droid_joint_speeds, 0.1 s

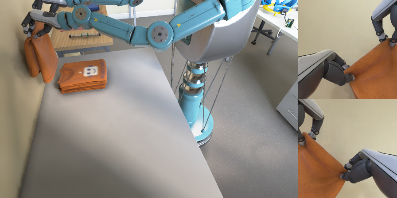R joints 67 5 -42 56 -9 -33 50, 783 -75 315, 71 12 -70, 70 5 72, 1, tips 15 36 125, 22 53 127, 5 52 125. L joints 68 6 -43 54 -5 -29 47, 787 78 316, 71 -15 -69, -69 8 -72, 3, tips 15 -34 125, 21 -52 126, 4 -52 126. Torso joints 350. Base. Camera 525 844 652, -18 -68 -72, -97 25 0

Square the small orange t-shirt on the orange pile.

[0.23, -0.27, 0.08, -0.90, -0.24, 0.54, 0.16, 1.00, 0.000, 0.000, 0.000, 0.000, 0.000, 0.000, 0.000, 0.000, 0.000, 0.27, -0.31, 0.07, -0.97, -0.15, 0.56, 0.07, 1.00, 0.000, 0.000, 0.000, 0.000, 0.000, 0.000, 0.000, 0.000, 0.000, 0.000, 0.000, 0.000, 0.00]
